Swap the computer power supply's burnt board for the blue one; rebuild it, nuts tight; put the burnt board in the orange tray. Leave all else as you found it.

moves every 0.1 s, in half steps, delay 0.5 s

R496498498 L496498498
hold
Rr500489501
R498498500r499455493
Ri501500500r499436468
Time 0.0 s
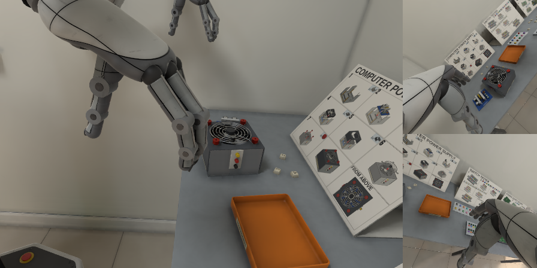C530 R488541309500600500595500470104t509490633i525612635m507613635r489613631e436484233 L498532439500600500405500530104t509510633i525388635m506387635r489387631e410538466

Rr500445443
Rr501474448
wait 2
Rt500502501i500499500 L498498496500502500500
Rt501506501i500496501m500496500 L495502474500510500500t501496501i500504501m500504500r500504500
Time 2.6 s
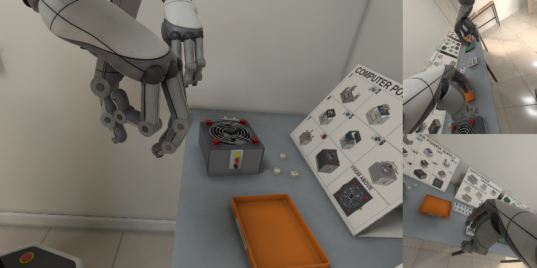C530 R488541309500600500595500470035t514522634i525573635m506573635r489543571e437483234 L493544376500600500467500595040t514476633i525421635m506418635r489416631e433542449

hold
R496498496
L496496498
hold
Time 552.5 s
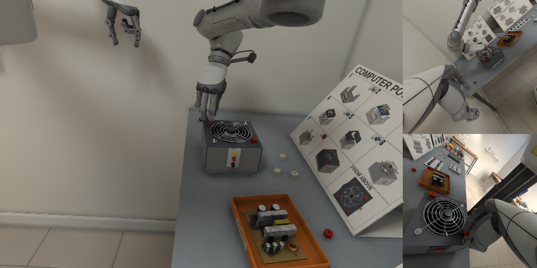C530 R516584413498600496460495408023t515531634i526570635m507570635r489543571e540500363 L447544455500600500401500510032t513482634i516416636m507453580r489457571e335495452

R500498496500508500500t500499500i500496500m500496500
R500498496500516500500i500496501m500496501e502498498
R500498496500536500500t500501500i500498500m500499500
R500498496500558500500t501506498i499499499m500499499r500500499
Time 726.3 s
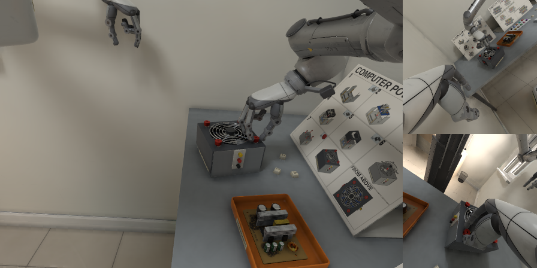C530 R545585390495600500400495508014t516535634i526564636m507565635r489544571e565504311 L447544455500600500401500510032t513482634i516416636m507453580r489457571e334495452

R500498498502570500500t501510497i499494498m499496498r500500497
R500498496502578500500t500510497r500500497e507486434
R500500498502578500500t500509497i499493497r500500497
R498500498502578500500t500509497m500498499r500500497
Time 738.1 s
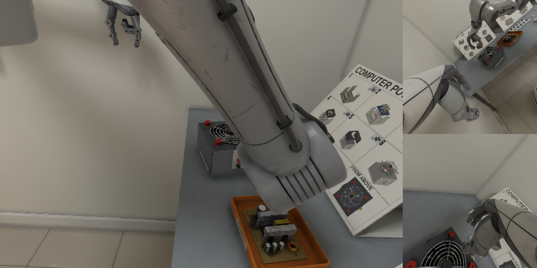C530 R541568409503600502576497565050t513518634i525583635m507584635r489543571e532548310 L447544455500600500401500510032t513482634i516416636m507453580r489457571e335495452

R518474457498462502500
R518474457498460502500
R518474457498460502500
R518474457500460502500
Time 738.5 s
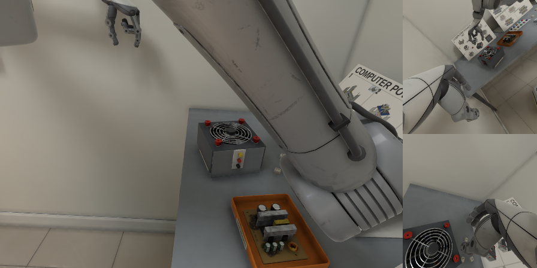C530 R544562400502600502555498584050t513518634i525583635m507584635r489543571e541541296 L447544455500600500401500510032t513482634i516416636m507453580r489457571e334495452

R518474459500462502500
R515478465500468502500
R513482473498476502500
R507490484498486502500
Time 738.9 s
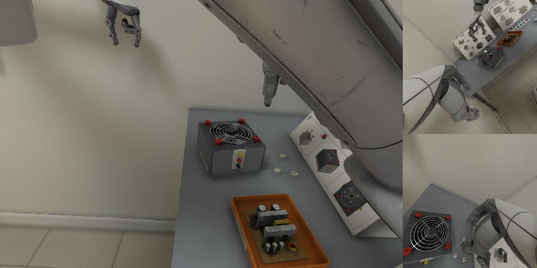C530 R548557391501600501529499596050t513518634i525583635m507584635r489543571e550531283 L447544455500600500401500510032t513482634i516416636m507453580r489457571e335495452

R502494492500494500500
R500496496500498500500
hold
hold
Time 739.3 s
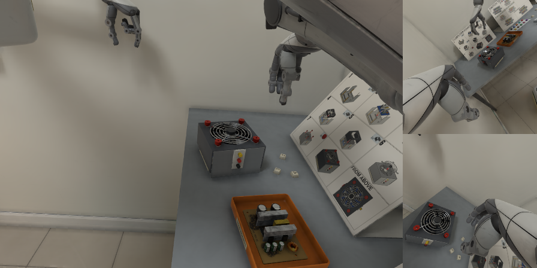C530 R551552384501600501504499600050t513518634i525583635m507584635r489543571e556519272 L447544455500600500401500510032t513482634i516416636m507453580r489457571e335495452

hold
hold
hold
hold
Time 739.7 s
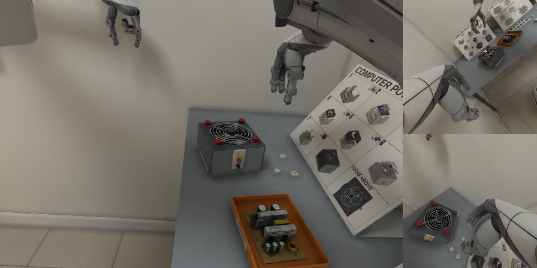C530 R552551382500600500499500600050t513518634i525583635m507584635r489543571e557515270 L447544455500600500401500510032t513482634i516416636m507453580r489457571e335495452

hold
hold
hold
hold
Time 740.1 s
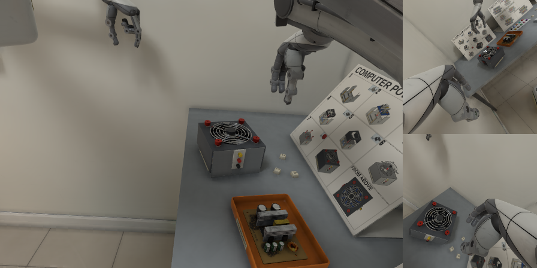C530 R552551382500600500499500600050t513518634i525583635m507584635r489543571e557515270 L447544455500600500401500510032t513482634i516416636m507453580r489457571e335495452

hold
hold
hold
hold
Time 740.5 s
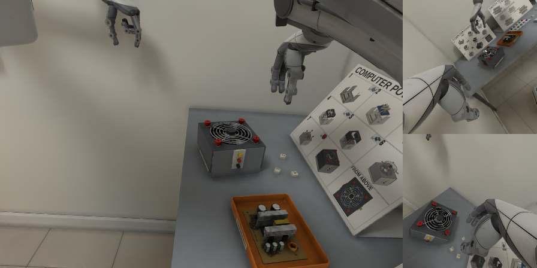C530 R552551382500600500499500600050t513518634i525583635m507584635r489543571e557515270 L447544455500600500401500510032t513482634i516416636m507453580r489457571e335495452

done
